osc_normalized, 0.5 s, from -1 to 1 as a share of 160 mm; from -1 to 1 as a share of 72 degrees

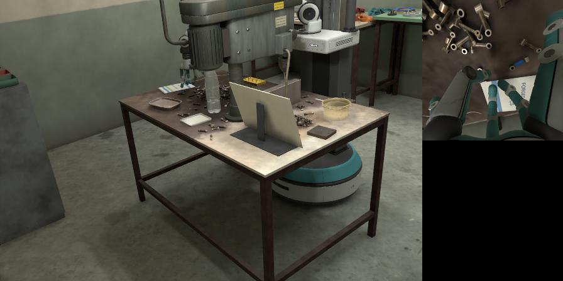R 570 -475 48, -1 1 -100, 23 -97 -1, 21, tips 0 -18 147, 112 -36 129, 10 15 147, -11 15 147, -113 -36 129. Base. Camera 1808 1488 728, -51 -75 -42, -80 60 -9

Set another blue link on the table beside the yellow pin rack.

[0.254, -0.032, -0.045, -0.002, 0.003, -0.248, 0.74, 0.000, 0.000, 0.000, 0.000, 0.000, 0.000, 0.000, 0.000, 0.000, 0.000, 0.000, 0.000, 0.000, 0.000, 0.000, 0.000, 0.000, 0.000]
